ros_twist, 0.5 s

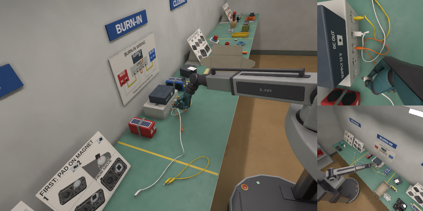R 679 -281 96, 78 54 -33, -20 -29 -94, 0, tips 16 43 122, 16 61 122, 7 33 71, -8 29 64, -17 31 56. Base. Camera 452 616 785, 28 -76 -58, -96 -25 -15

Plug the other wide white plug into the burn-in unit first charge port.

twist: {linear: {x: -0.002, y: -0.075, z: -0.055}, angular: {x: 0.43, y: -0.24, z: 0.15}}
gripper: {position: 0.000}
thumb: {thumb_x: -0.002, thumb_y: -0.022, thumb_z: 0.016}
index: {index_x: -0.005, index_y: 0.025, index_z: 0.014}
middle: {middle_x: -0.002, middle_y: -0.001, middle_z: -0.001}
ring: {ring_x: 0.000, ring_y: 0.000, ring_z: 0.000}
little: {little_x: 0.000, little_y: 0.000, little_z: 0.000}
cmd_vel: {linear: {x: 0.000, y: 0.000}, angular: {z: 0.000}}
